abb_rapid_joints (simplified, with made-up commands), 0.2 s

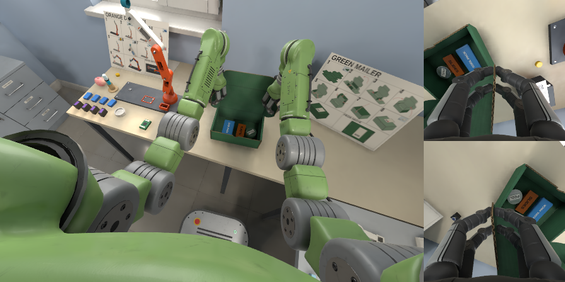R joints -8 30 45 40 118 149 6, 630 -127 164, 1 -1 -100, -51 86 -1, 0, tips 19 -8 147, 18 6 145, -18 9 146, -18 -4 145. L joints -7 26 49 38 119 149 9, 623 131 164, 1 0 -100, 46 89 0, 0, tips 19 6 147, 18 -7 146, -18 -9 146, -18 5 146. Torso joints 637. Base. Camera 100 16 726, 48 12 -87, 24 -97 0
T_ROB_R: MoveAbsJ [-7.6,29.6,44.7,39.8,118.2,149.5,5.6], v10, fine, tool0;
T_ROB_R: g_MoveTo 0.0;
T_ROB_R: Set_thumb [19.1,-7.8,146.7];
T_ROB_R: Set_index [18.4,5.9,145.3];
T_ROB_R: Set_middle [-18.4,9.5,146.1];
T_ROB_R: Set_ring [-18.4,-4.4,145.3];
T_ROB_L: MoveAbsJ [-7.0,26.4,49.4,38.3,119.0,149.0,8.8], v10, fine, tool0;
T_ROB_L: g_MoveTo 0.0;
T_ROB_L: Set_thumb [18.6,6.4,146.7];
T_ROB_L: Set_index [18.4,-7.2,146.0];
T_ROB_L: Set_middle [-18.4,-8.7,146.1];
T_ROB_L: Set_ring [-18.4,5.2,146.2];
Set_torso [637.0];
Set_base [0.0,0.0,0.0];

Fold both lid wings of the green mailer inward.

T_ROB_R: MoveAbsJ [-8.5,26.4,44.9,45.2,117.0,150.8,14.4], v150, fine, tool0;
T_ROB_R: Set_thumb [18.8,5.4,140.3];
T_ROB_R: Set_index [18.4,-7.8,137.9];
T_ROB_R: Set_middle [-18.4,-4.7,139.9];
T_ROB_R: Set_ring [-18.4,9.1,137.6];
T_ROB_L: MoveAbsJ [-8.1,24.0,49.0,43.0,117.7,150.1,17.7], v100, fine, tool0;
T_ROB_L: Set_thumb [18.4,-6.0,140.7];
T_ROB_L: Set_index [18.4,6.8,139.0];
T_ROB_L: Set_middle [-18.4,6.1,139.2];
T_ROB_L: Set_ring [-18.4,-10.1,138.2];
Set_base [0.0,0.2,0.0];
